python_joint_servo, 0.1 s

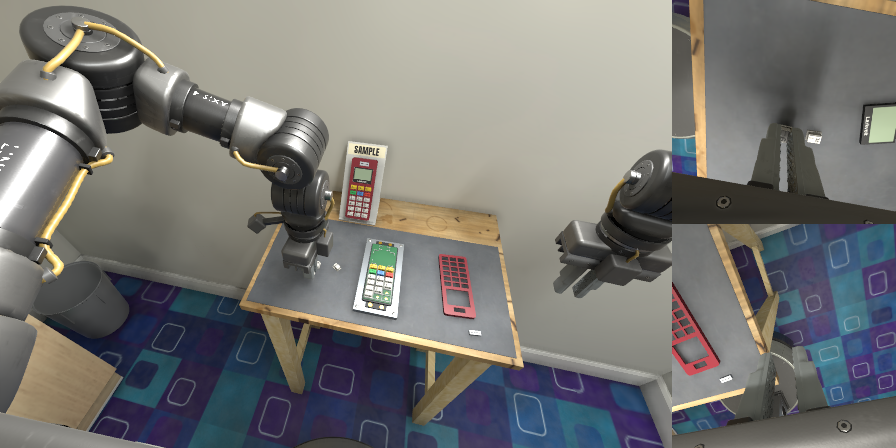R joints 121 45 -123 123 -70 13 -9, 447 -318 111, 0 0 -100, -13 -99 0, 18. L joints 103 16 -114 112 -66 5 87, 463 121 29, 0 0 -100, 99 -13 0, 8. Torso joints 608. Base. Camera 129 13 541, 67 11 -73, 17 -99 0
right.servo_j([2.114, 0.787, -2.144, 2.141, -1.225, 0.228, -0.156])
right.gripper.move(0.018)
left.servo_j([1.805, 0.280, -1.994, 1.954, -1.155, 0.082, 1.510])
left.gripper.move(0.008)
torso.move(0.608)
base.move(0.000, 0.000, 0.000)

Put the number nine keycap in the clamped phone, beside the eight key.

right.servo_j([2.114, 0.788, -2.145, 2.141, -1.224, 0.227, -0.157])
left.servo_j([1.853, 0.249, -1.989, 1.958, -1.147, 0.129, 1.311])
left.gripper.move(0.006)
